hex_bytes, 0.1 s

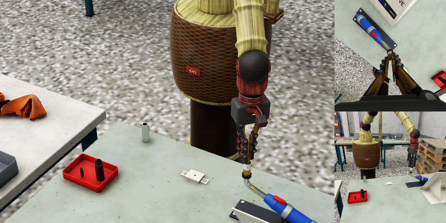R 192 988 1187, 0 100 0, -96 0 -26, 8. Base. Camera 1209, -2 58 82, 100 3 0

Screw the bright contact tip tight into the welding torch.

7FC7FB8018007FA80ADB4800800800
